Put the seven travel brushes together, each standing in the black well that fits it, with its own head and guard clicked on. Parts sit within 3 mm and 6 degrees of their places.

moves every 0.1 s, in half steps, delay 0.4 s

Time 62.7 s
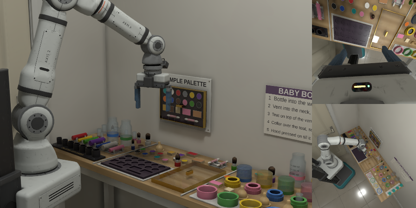C512 R494593665499600500590500457110e422491624

hold
B497500498
B489500494
B478500486
B467501477
R498498495 B458501469
B452501465
R501500498 B448501460
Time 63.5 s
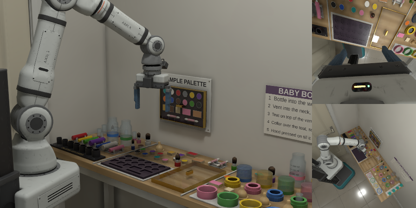C512 R493593662499600499590500457110e421491623

B448501456
B451501456
B457502458
B465502462
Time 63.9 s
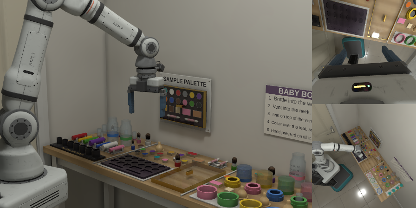C512 R488593641499600500588500452110e415491607

B475502470
B487503479
B498503485
R500502504 B508504483
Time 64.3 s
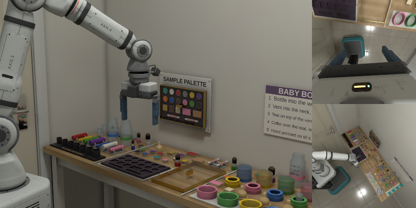C512 R482593615499600500584500445110e406491587

B517504474
B526503460
R504500502 B534502443
R503500499 B541501427
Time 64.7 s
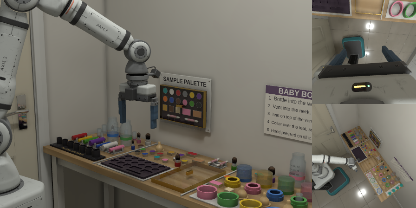C512 R482593608500600500582500442110e405491581

B547499415
R503502499 B550497407
R501500498 B551496403
B551494404
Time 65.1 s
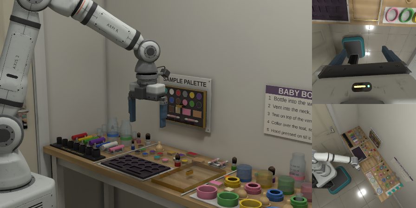C512 R493592611500600500578500437110e414491589

B550492410
B546491418
B539490429
B532489448
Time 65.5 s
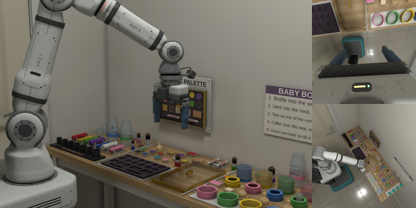C512 R510593607499600500568500426110e426491596

R500500500 B523486473
B513485493
R496498503
hold
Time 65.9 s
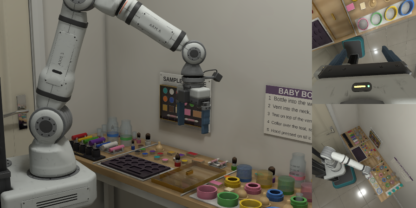C512 R525593595499600500551500414110e442491601

hold
hold
hold
hold
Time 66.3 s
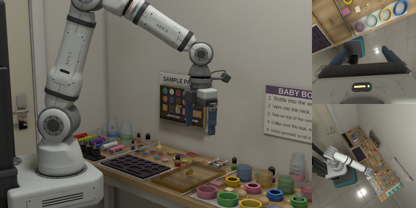C512 R529593594499600500549500413110e447491603

hold
hold
R492504514502490501460 B500500500
R481508531502480501460
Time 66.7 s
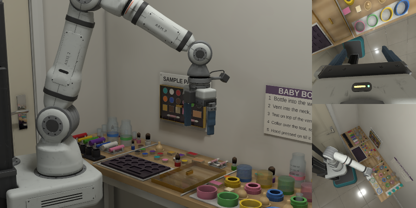C512 R528593594499600500549500413110e447491603

R465514554504466502460
R456520574504452505460
R451526587506442506460
R443526590506438506460
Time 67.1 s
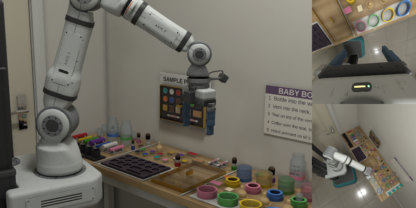C512 R527593595499600501553501415110e446491603

R441526593509438505460
R444528597508438506460
R444528597508438506463
R442528596508436506500
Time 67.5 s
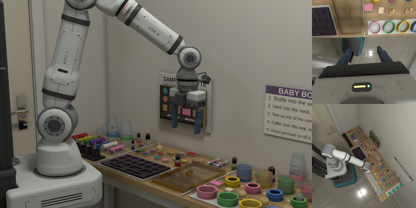C512 R516598613495600503582506443071e441490607

R442528596509436505500
R444528597509438505500
R444526597508438506500
R444528597508436506500
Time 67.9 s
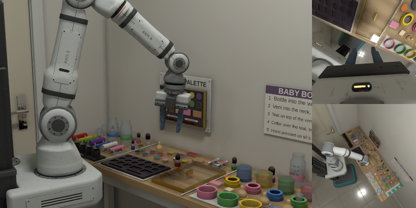C512 R505604633489599504598512484035e439489611

R444528597509436505500
R442528596509438505500
R442526596508438506500
R442528596508438506500
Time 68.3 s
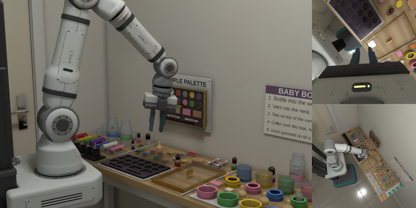C512 R493610652483599503594515529025e441490617

R444528597508436506500
R443528599509436505500
R443526599509438505500
R443528599508438506500
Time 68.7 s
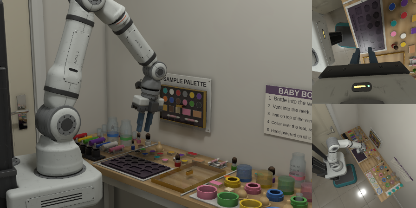C512 R482615669479598500576516564025e443492624

R444528597508438506500
R444528597509438505500
R444526597509438505500
R444526597506436506500
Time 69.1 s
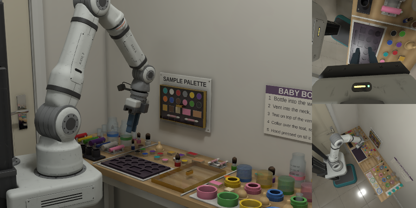C512 R469621691477597494534514593025e445497641

R443528599506436506500
R444530597508438506500
R443530594509438505500
R447530592509440505500
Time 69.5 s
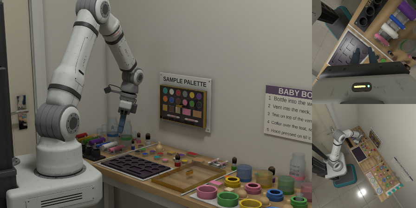C512 R459626708477597489496510599025e444502653

R453530579507448504500
R463528562506456506500
R477526540505470503500
R488522523504482502500
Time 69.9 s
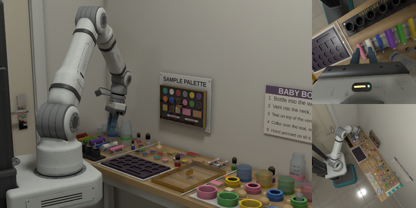C512 R447632727480596483452505588025e440512668

R494514511502492501500
hold
hold
R501498498500500500500
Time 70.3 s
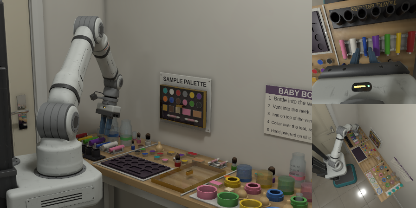C512 R440638739482597481430501571025e436521679

hold
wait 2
R501524498
R502548496
R502558496
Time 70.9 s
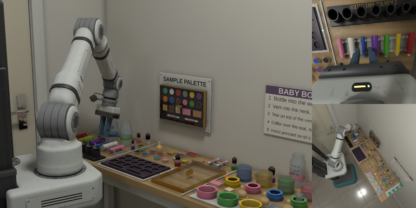C512 R440639739482597481428500569025e435523680

R503546499
R500526500
R500510500
hold
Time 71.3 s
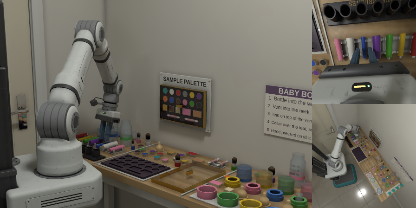C512 R440645739482597481428500569025e436525682

R500498500500500500475
R500498500
hold
hold
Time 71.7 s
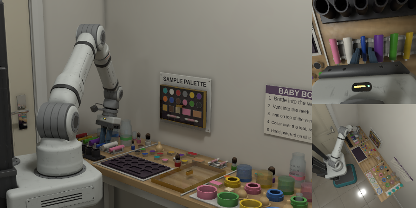C512 R440650739482597481428500569025e437528685

hold
hold
hold
hold
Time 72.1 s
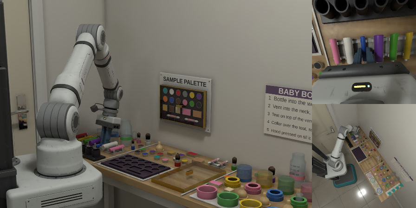C512 R440650739482597481428500569013e437528685

R497480501
R494460503504500497500
R479440509517496489500
R462434516533490481500
R443438522546486473500
R438452523553484469500
R441470521548486474500
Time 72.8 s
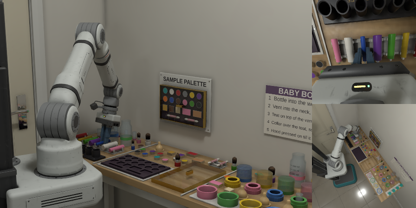C512 R439645739483597483428500569013e434523681

R453482516538488480500
R461488513533490481500
R464490512531492485500
R467492507524492488500
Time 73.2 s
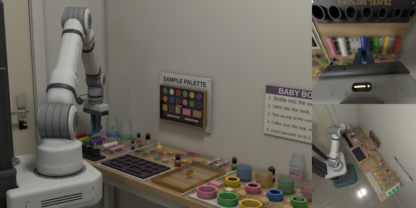C512 R430634743500599510422494562013e425511670

R475496505519494490500
R479498505517494489500
R478498507519496490500
R477496506518496492500
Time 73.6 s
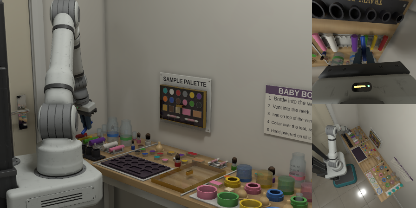C512 R420631746512592537416490553013e416506664

R477496506518496492500
R472498506523492487500
R464498508530490482500
R454498510534490482500
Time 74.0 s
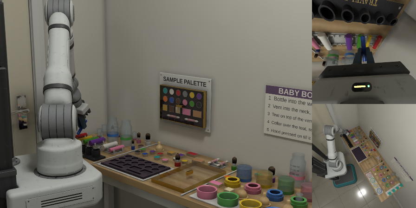C512 R416631747517586548413490548013e413506663

R447498510541490479500
R438502510548486474500
R430504508552484471500
R435506506548484474500
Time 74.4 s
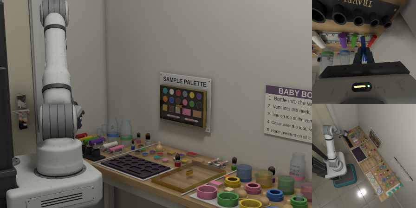C512 R409630748522574564409491541013e405508664

R450504505540488480500
R467504503528492486500
R481502501516496491500
R493502501507498495500
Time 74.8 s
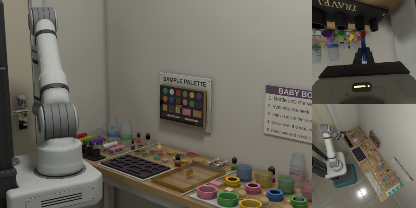C512 R396631750525544586405496530013e391518672

hold
R500500500
hold
hold
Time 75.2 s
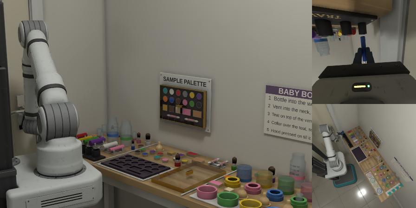C512 R390632750523526594403500524013e385526676

hold
R503512499
R503524499
R502534501
R500534500
R500526500
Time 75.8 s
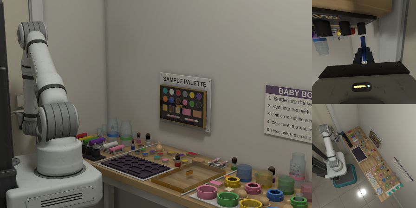C512 R390632750523526594403500524013e385526676

R500518500
R500510500
hold
hold
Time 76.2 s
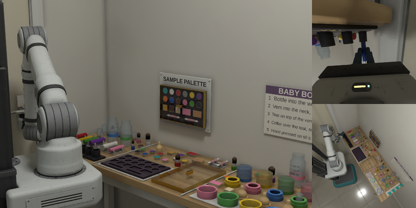C512 R390638750523526594403500524013e384531680

R500500500500500500513
hold
hold
hold
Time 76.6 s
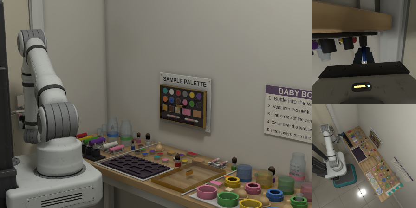C512 R390640750523526594403500524013e383533681

hold
hold
hold
hold
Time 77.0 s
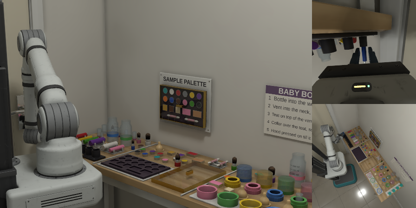C512 R390640750523526594403500524026e383533681

hold
hold
hold
R497496485497500501500
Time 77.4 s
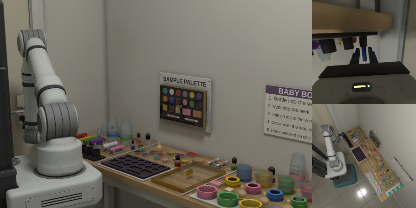C512 R390640750523526594403500524026e383533681

R498492470495502502500
R507490465485504508500
R522494476473508517500
R538498488458510523500
